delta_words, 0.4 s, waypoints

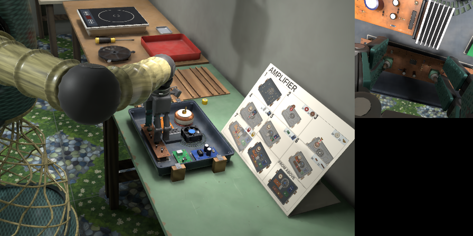R -9 768 1075, -1 100 1, 37 1 -93, 79. Base. Camera 822, 4 55 83, 100 -8 0

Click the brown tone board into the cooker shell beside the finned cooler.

R down 9 tipaway 0 close 5 B500500500
